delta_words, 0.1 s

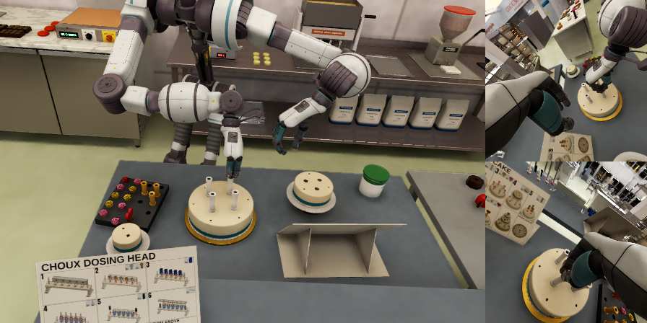R 31 834 1017, 0 100 0, -1 0 -100, 0, tips 21 54 152, 30 64 155, 6 59 152. L 197 647 942, 0 100 0, 91 0 42, 28, tips 21 -34 153, 30 -82 155, 6 -82 155. Base. Camera 1021, 5 61 79, 100 -8 0

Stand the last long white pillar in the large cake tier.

R left 5 up 17 near 2 open 17t501481501i500516501m500521503 L right 0 close 1t500501500m500500499
